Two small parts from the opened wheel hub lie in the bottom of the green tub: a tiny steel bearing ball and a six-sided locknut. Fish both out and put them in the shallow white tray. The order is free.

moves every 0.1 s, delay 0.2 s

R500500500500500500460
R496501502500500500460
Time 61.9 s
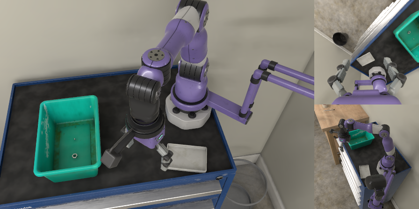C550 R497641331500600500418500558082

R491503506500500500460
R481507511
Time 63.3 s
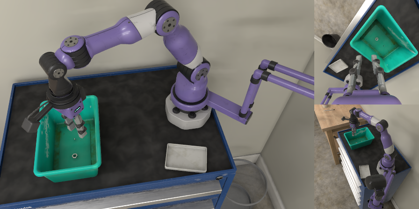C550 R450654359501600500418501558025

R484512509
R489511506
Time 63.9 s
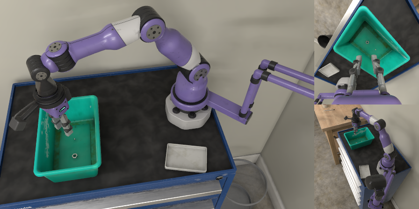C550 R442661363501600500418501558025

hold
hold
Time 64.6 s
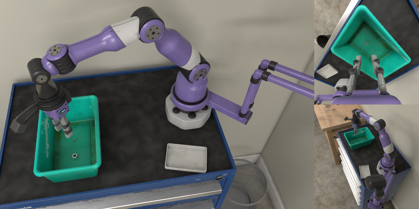C550 R442666363500600500417500555025

R500540501500488500500
R500537501500489500500
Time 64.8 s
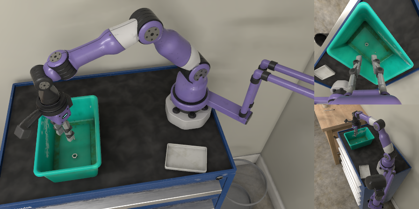C550 R442672363500600500413500550025

R500530500500492501500
R501522500500494501500
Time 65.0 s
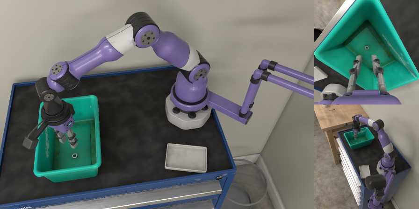C550 R442681363501600500409501542025

R500513500
R500508500
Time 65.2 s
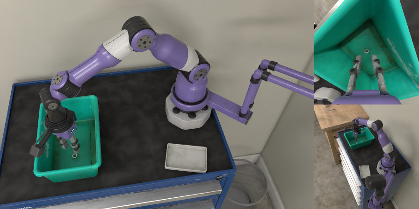C550 R442687363500600500407500537025

R500504500
R500502500
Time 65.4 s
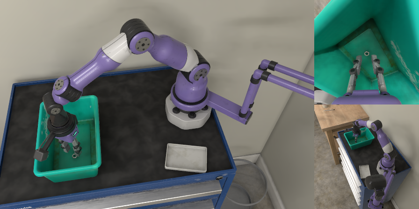C550 R442690363500600500406500535025

hold
hold
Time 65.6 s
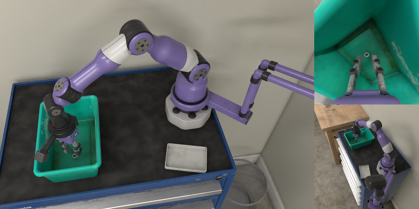C550 R442691363500600500406500535025

R500504500
R500507500
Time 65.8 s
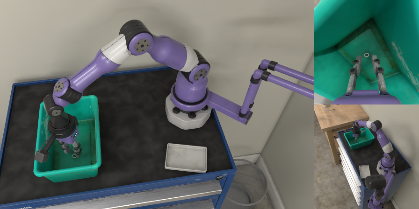C550 R442691363500600500406500535026

R500509501
R500509500
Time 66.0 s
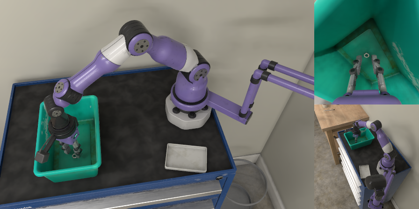C550 R442693363500600500406500535025

R500507500
R500504500
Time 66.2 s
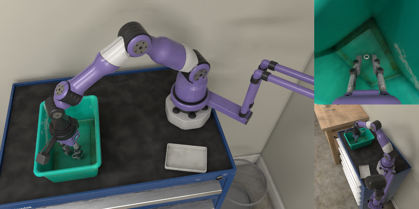C550 R442695364500600500406500535025

R500502500
hold
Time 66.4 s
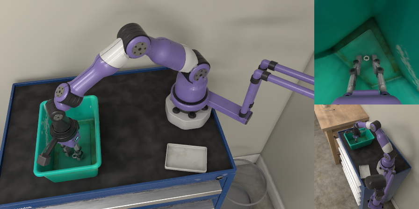C550 R442696364500600500406500535025

R500500500500500500490
R500501500500500500490
R500501500500500500490
hold
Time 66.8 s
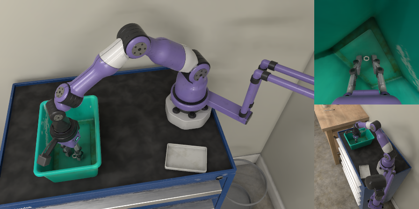C550 R442696364500600500406500535025

R500501500500500500482
hold
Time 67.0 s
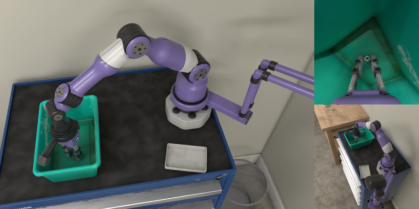C550 R442696364500600500406500535015

hold
hold
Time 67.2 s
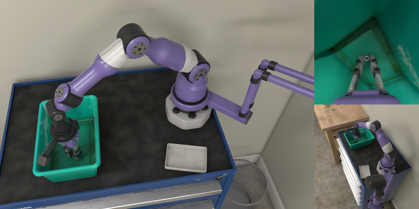C550 R442696364500600500406500535014

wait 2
R500493500
R501483500500501500500
R503469499500503500500
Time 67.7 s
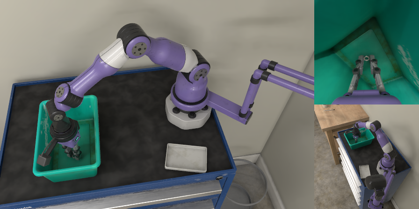C550 R442694364500600500406500535014

R506458498500504499500
R513454497501505499500
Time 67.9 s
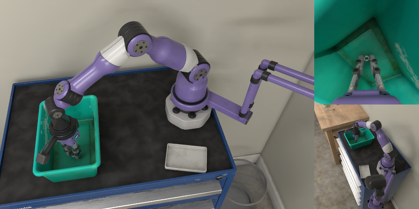C550 R442688363500600500407500537014

R523456496501506499500
R535466495501506498500
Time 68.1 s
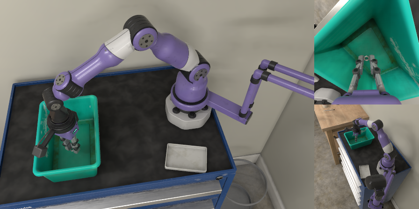C550 R445678363500600500409500540014

R544478495501505498500
R550490496501505498500
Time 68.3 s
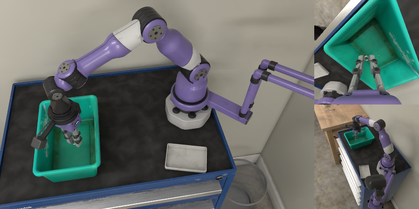C550 R452670362501600501411500545014

R552500496501506497500
R552507497502506497500
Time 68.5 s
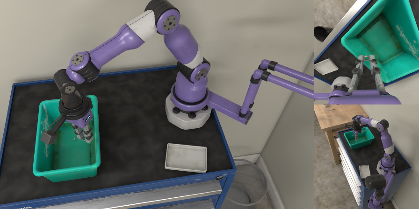C550 R460667361501600501412500547014

R552511499502506498500
R552515500501506499500
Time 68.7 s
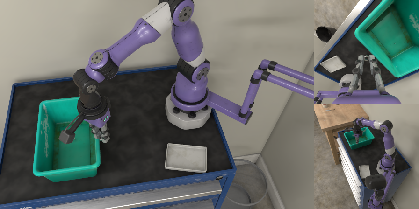C550 R472668361502600502414501551014

R551518500501505499500
R549520501501505499500
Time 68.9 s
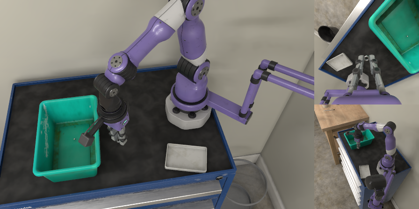C550 R483670361502600504417500555014

R548521502501506500500
R547523502500506500500
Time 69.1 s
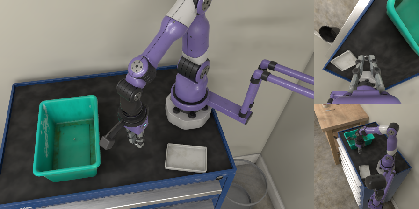C550 R494675361502600505419499558014

R544523503500505500500
R535521504
